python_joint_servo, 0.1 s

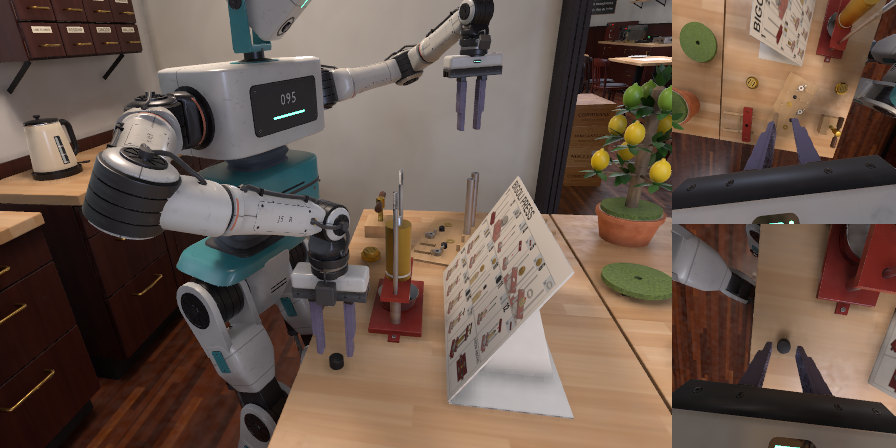R joints 87 44 -117 120 73 -66 -31, 351 -176 43, 0 1 -100, 93 36 0, 44. L joints 102 71 -75 102 100 -115 -16, 400 395 349, 0 0 -100, -77 -64 0, 30. Torso joints 363. Base. Camera 720 -680 571, -52 75 -41, 83 55 -6
right.servo_j([1.523, 0.763, -2.039, 2.093, 1.274, -1.155, -0.541])
right.gripper.move(0.044)
left.servo_j([1.777, 1.246, -1.301, 1.788, 1.744, -2.008, -0.283])
left.gripper.move(0.030)
torso.move(0.363)
base.move(0.000, 0.000, 0.000)

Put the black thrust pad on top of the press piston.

right.servo_j([1.504, 0.756, -2.045, 2.078, 1.257, -1.145, -0.540])
left.servo_j([1.778, 1.245, -1.301, 1.787, 1.744, -2.008, -0.283])
